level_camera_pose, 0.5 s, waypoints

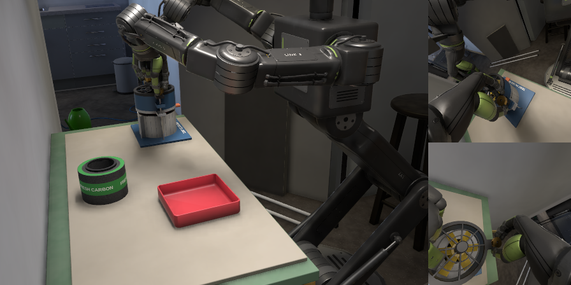R -217 316 1332, 0 100 0, -97 0 26, 24, tips 15 27 125, 23 66 126, 6 66 126, -9 40 66, -21 39 59. L -165 315 1181, 0 100 1, -17 1 -99, 24, tips 15 -26 124, 24 -66 126, 6 -66 126, -10 -40 66, -22 -39 60. Base. Camera 486, -2 38 93, 100 4 0
R446579583500600500403500526024t500500500i500500500m500500500r500500500l500500500 L459579545500600501483501401024t500500500i500500500m500500500r500500500l500500500 B500500500

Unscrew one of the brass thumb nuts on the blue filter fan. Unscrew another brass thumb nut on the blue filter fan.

R446579583501600500403501475004t501518495i499492497m499492497r500500497l500500497 L459579545500600500533500406004t502479494i499510497m499510496r500500497l501500497
